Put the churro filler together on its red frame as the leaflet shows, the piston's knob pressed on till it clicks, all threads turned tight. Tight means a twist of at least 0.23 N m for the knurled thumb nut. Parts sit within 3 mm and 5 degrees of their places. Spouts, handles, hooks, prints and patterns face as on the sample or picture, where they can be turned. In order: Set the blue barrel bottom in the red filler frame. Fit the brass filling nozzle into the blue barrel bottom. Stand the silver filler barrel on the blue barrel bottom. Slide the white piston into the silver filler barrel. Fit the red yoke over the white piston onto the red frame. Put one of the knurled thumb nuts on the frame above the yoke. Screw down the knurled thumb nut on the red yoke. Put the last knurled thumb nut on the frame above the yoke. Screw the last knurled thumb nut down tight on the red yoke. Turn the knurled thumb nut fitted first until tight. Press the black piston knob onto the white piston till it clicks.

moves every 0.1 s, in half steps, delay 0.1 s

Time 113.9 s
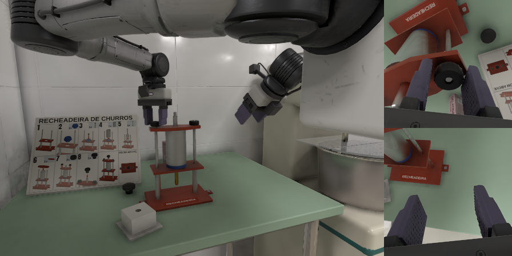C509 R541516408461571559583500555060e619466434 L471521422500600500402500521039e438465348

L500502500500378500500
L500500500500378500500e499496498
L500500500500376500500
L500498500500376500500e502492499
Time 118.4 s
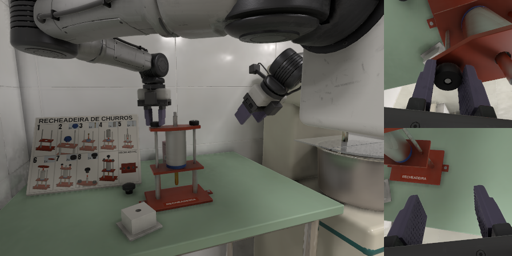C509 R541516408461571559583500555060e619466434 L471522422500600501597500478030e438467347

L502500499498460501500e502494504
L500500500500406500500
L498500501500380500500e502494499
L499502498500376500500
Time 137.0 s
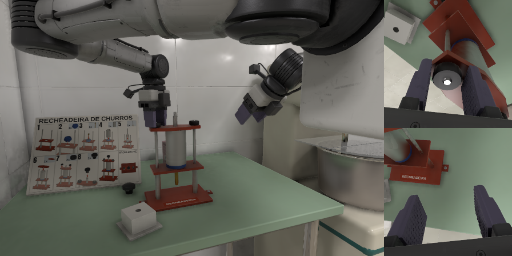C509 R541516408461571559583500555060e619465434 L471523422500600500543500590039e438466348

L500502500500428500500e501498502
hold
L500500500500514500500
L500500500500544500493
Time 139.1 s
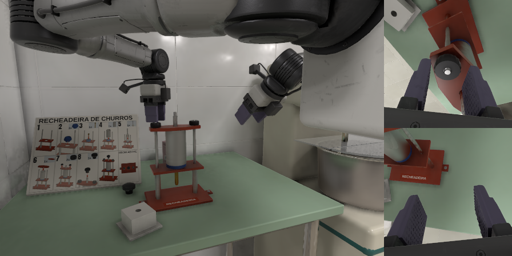C509 R541516408461571559583500555060e619465434 L472517422500600500528500596041e438464347

L549448518500478500500
L573474527498478501500
L588490531498478501500
L592500531500478500500e543490562
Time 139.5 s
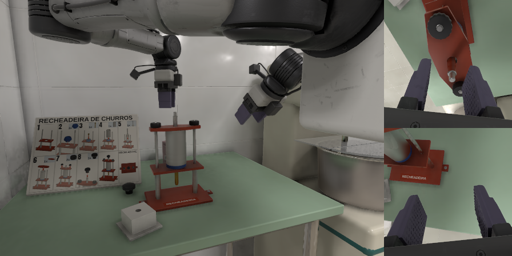C509 R541516408461571559583500555060e619466434 L483508426500600500512500599041e441459353

L590508530502478499500e543494558
L575522526500478500500e540504550
L552542519500478500500e530520539
L528556509500476500500e516522521
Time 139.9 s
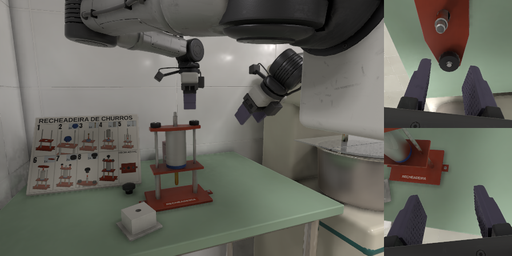C509 R541516408461571559583500555060e618465434 L500511431500600500496500600041e450459365

L510560502500478500500
L500550500500480500500
L498530501502482499500
L500514500502484499482
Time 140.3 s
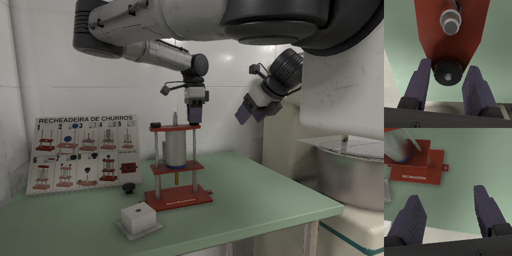C509 R541516408461571559583500555060e619465434 L502522432500600500480500598041e453463369

L500504500500488500500
hold
L500500500500498500500
hold
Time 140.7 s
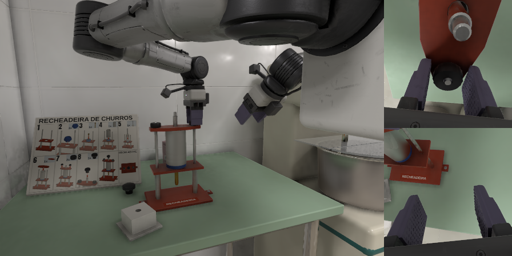C509 R541516408461571559583500555060e619465434 L503523432500600500474500596039e453465369

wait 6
L498500501
hold
hold
L498500501500538500500
L498500501500578500500
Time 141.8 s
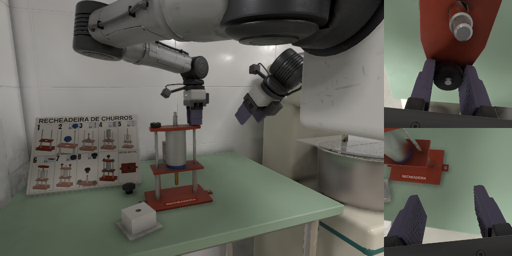C509 R541516408461571559583500555060e619465434 L503523432500600500473500596032e453465368

L498500501500598500500e500500500
L498500501500598500500
L498500501500598500500
L500500500500598500500
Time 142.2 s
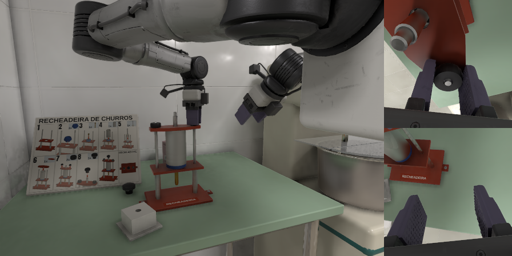C509 R541516408461571559583500555060e619465434 L502523432500600500534500594031e452465368

L500500500500598500500e500500500
L500500500500592500500
L500500500500562500500
hold
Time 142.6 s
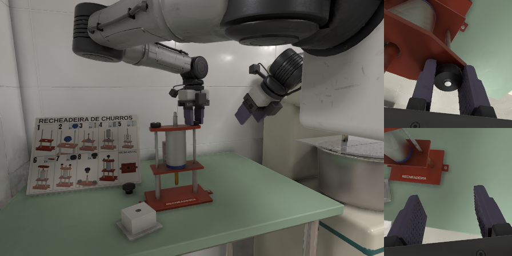C509 R541516408461571559583500555060e619465434 L502523432500600500584500554030e452466368

hold
hold
L500500500500506500510
hold
hold
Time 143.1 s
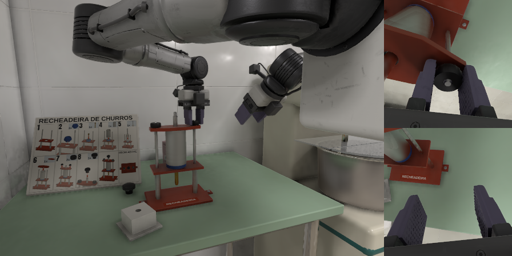C509 R541516408461571559583500555060e619465434 L502523432500600500590500544031e452466368

hold
hold
hold
hold
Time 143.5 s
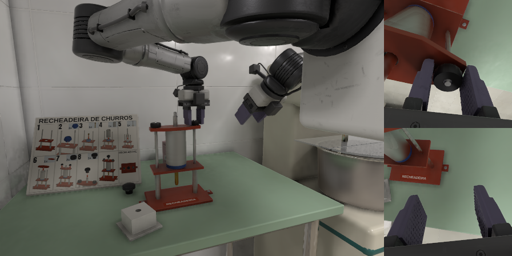C509 R541516408461571559583500555060e619465434 L502523432500600500590500544040e452466368

hold
L500492500500500500534
L500482500503500501500
L498458501506502504500
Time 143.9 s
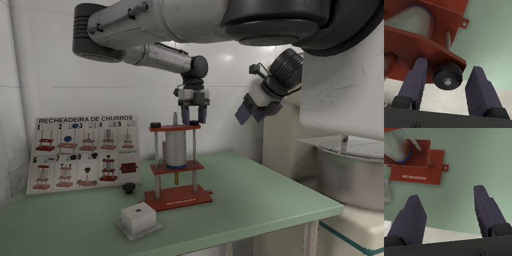C509 R541516408461571559583500555060e619465434 L502522432500600500590500543054e452466368

L496432502509506505500
L489422505513508505500e490454483
L474432505516510506500
L450462505516512506500
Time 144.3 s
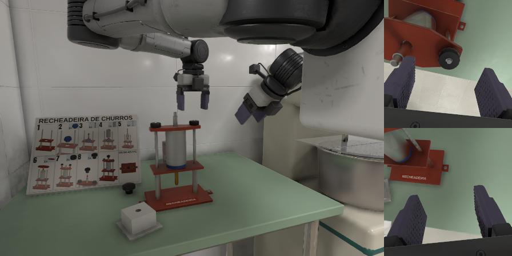C509 R541516408461571559583500555060e619465434 L501508433496600509592500539075e451459366

L425498504514512507500
L408526504516512506500
L399538505516512506500
L395544505515512504500e462524444
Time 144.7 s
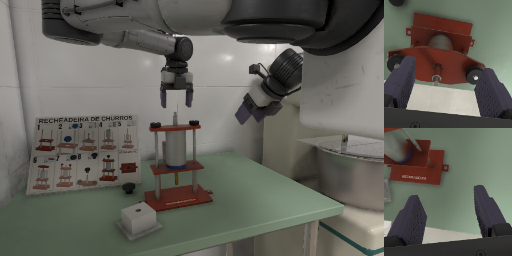C509 R541516408461571559583500555060e619465434 L485509434493598520595500530075e444459358

L396544507515510504500
L396542507518510505500
L396544507518512505500
L399544505517512504500
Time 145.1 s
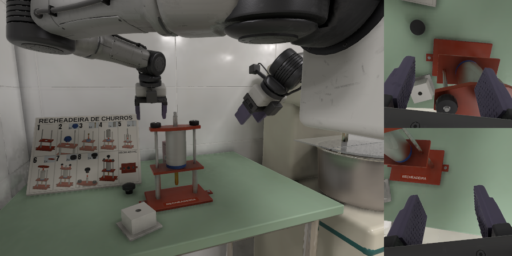C509 R541516408461571559583500555060e619465434 L463518435492594532597500522075e437465346

L404546505517510504500
L417556506515510504500
L440572507514510502500
L464588507512508501500e500536496
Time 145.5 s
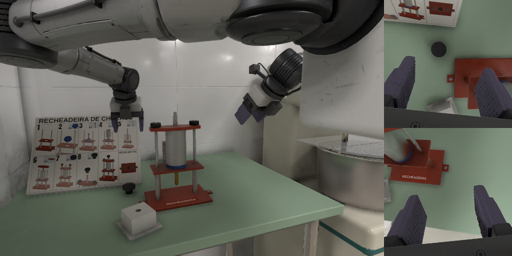C509 R541516408461571559583500555060e619465434 L444529437493590543599501515075e433472338

L485600506510506502500e505538507
L499608507509506500500e509546511
L501612508509506500500e513550514
L501608508509506500500
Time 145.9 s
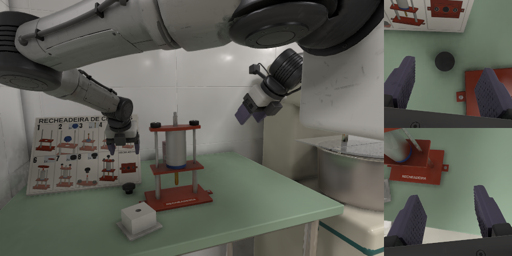C509 R541516408461571559583500555060e619465434 L441550438495587549600500510075e434480339

L501600508507504501500
L502580505507504501500
L499554503
L498528501
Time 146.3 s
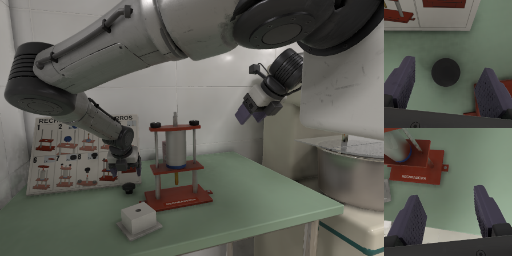C509 R541516408461571559583500555060e619465434 L441569440496584554600501506075e438491343

L498510501
hold
hold
hold
L500506500
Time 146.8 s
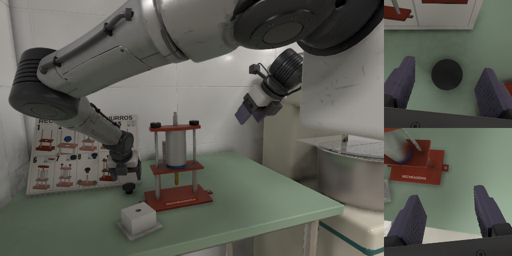C509 R541516408461571559583500555060e619465434 L441572440496584554600501506075e439493343

L503516501502500499483
L503530503
L504540505
L501540508
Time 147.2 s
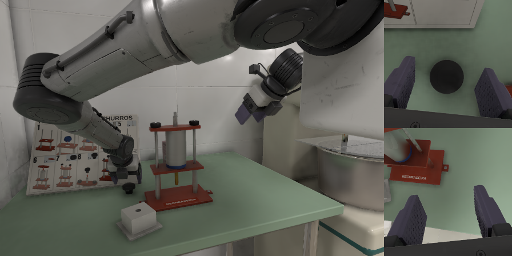C509 R541516408461571559583500555060e619465434 L441576440496584555600500506075e440495344

L499534507
L498522505
L499512503
hold
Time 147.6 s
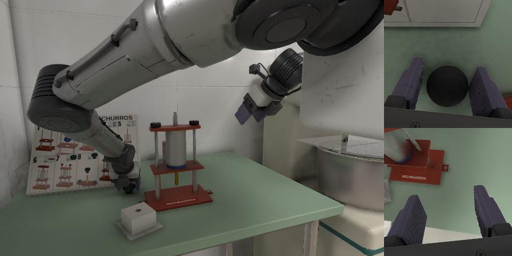C509 R541516408461571559583500555060e619465434 L441582442496584555600500506058e443499347

hold
L500500500500500500474
hold
hold
hold
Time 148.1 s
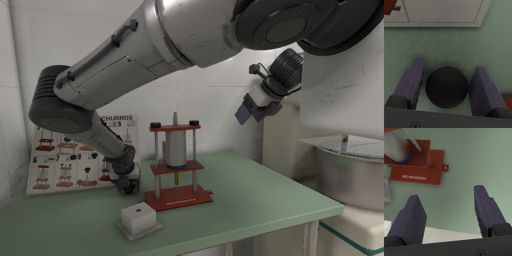C509 R541516408461571559583500555060e619465434 L441582442496584555600500506052e443500347

hold
hold
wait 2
L500488500
L500474500
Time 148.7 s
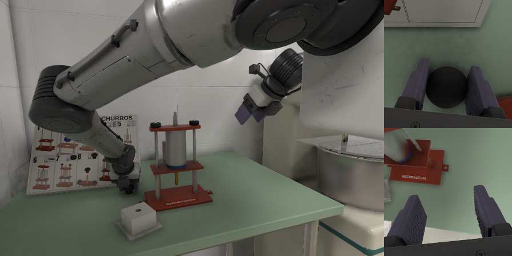C509 R541516408461571559583500555060e619465434 L441582442496584555600500506044e443500347

L498448501
L498426501
L498406501e475446483
L500398500
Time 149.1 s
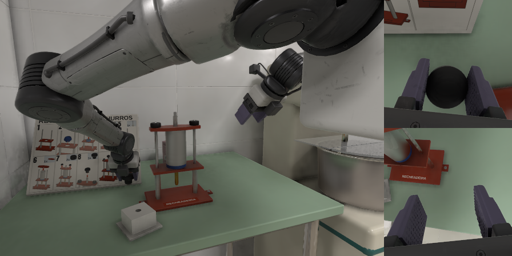C509 R541516408461571559583500555060e619465434 L441570442496584555600500506044e440494345

L501394502
L500396500
L500394500
L500392500
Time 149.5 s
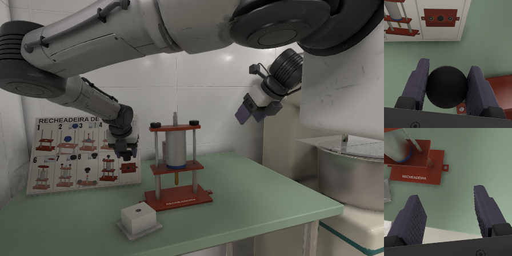C509 R541516408461571559583500555060e619465434 L441548442496584555600500506044e435483340

L500394500
L503394501e493452488
L508402499e494454492
L517408495500502500500
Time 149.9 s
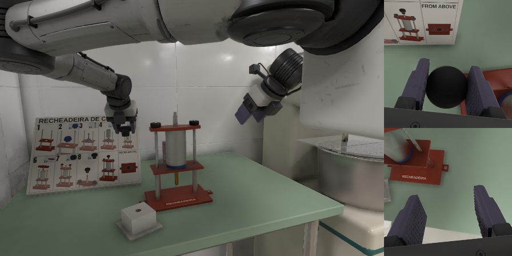C509 R541516408461571559583500555060e619465434 L441526441496584555600500506044e433474336

L535426485
L557442475500500500500
L578462468
L591470464
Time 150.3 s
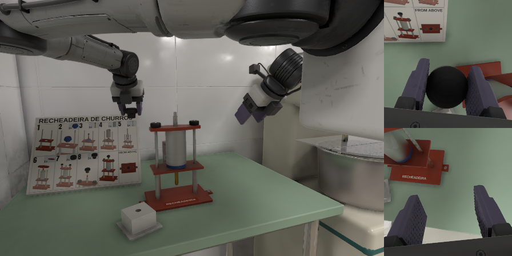C509 R541516408461571559583500555060e619465434 L450511438496584555600501506044e432467334

L594476461
L594476461
L594476461e504482509
L593478463e507478516
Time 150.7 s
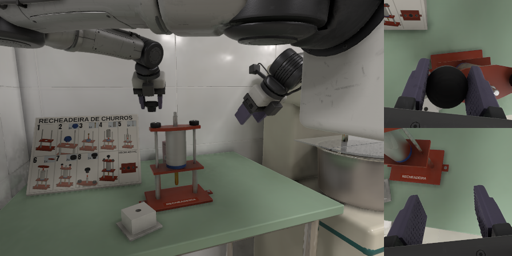C509 R541516408461571559583500555060e619465434 L470506429496584555600501506044e431465332

L578488468
L563500474
L539506485500498500500
L521510493
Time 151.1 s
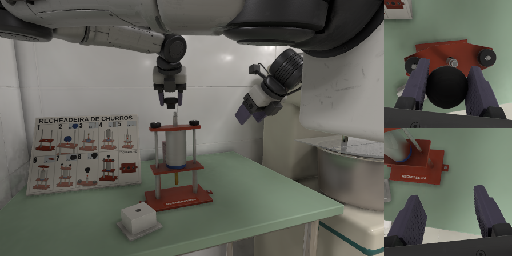C509 R541516408461571559583500555060e619466434 L485504423496584555600500506044e433462336

L507508497
hold
hold
L499498512
